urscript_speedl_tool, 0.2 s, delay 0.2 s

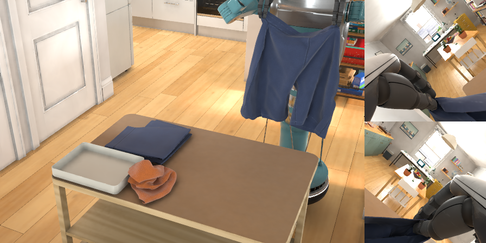R 331 515 1879, -17 91 -38, -38 -42 -82, 0, tips 14 40 125, 21 51 126, 4 51 125. L 592 513 1762, -18 90 -39, 37 43 82, 0, tips 15 -44 125, 22 -58 126, 4 -54 126. Base. Camera 1829, 0 47 88, 100 0 0

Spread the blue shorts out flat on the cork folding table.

speedl(in_tool([0.000, -0.035, 0.081, 0.00, 0.00, 0.00]), a=5) # right
rq_move(255) # right
set_thumb([0.000, 0.000, 0.000]) # right
set_index([0.000, 0.000, 0.000]) # right
set_middle([0.000, 0.000, 0.000]) # right
speedl(in_tool([-0.002, 0.036, 0.081, 0.00, 0.00, 0.00]), a=5) # left
rq_move(255) # left
set_thumb([0.000, 0.000, 0.000]) # left
set_index([0.000, 0.000, 0.000]) # left
set_middle([0.000, 0.000, 0.000]) # left
set_base([0.000, 0.000, 0.00])
